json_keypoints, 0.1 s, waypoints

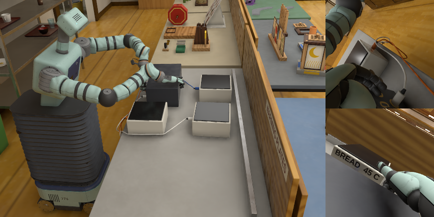R 727 23 90, 25 31 -92, 97 -5 24, 0, tips 54 81 67, 19 67 88, 4 71 93. L 545 26 93, 16 -1 -99, 5 100 0, 29, tips 13 -19 104, 20 -60 105, 5 -61 105. Base. Camera 907 -1592 934, -14 85 -51, 99 13 -6
{"right": {"points": [697.8, -14.0, 200.0, 717.7, 23.5, 87.3, 737.1, 22.4, 92.2], "thumb": [54.2, 80.8, 66.6], "index": [19.2, 67.2, 88.3], "middle": [4.3, 70.7, 93.3]}, "left": {"points": [525.4, 26.8, 210.9, 546.0, 50.4, 92.5, 543.7, 1.4, 92.5], "thumb": [12.6, -18.9, 104.1], "index": [20.1, -60.4, 105.4], "middle": [5.3, -60.6, 105.0]}, "base": [0.0, 0.0, 0.000]}

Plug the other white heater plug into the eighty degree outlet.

{"right": {"points": [702.4, -13.7, 204.1, 722.3, 23.8, 91.4, 741.6, 22.8, 96.3], "thumb": [54.3, 80.7, 66.6], "index": [19.2, 66.6, 88.1], "middle": [4.3, 70.9, 93.4]}, "left": {"points": [525.4, 33.7, 229.3, 545.9, 57.8, 110.9, 543.6, 8.2, 110.9], "thumb": [12.4, -18.8, 104.2], "index": [20.5, -61.3, 105.2], "middle": [5.3, -60.7, 105.0]}, "base": [0.3, 0.5, 0.000]}
